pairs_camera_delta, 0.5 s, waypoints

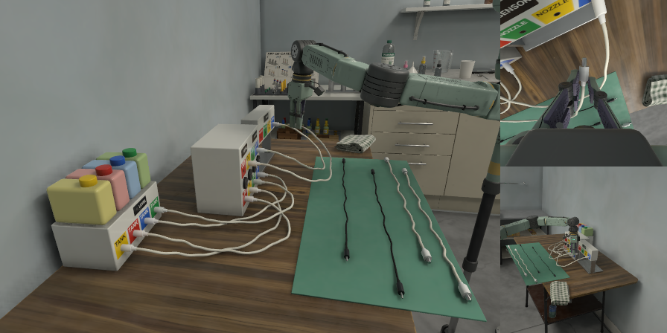R 171 -158 1214, -3 90 44, 62 -33 71, 14. Base. Camera 1229, -4 -93 -37

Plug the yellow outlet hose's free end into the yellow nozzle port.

position x=-25 y=+6 z=+13 rotation rx=-0.9 ry=-18.1 rz=-6.8 grip=-14 | base forward=+0 left=+0 turn_left=+0.0
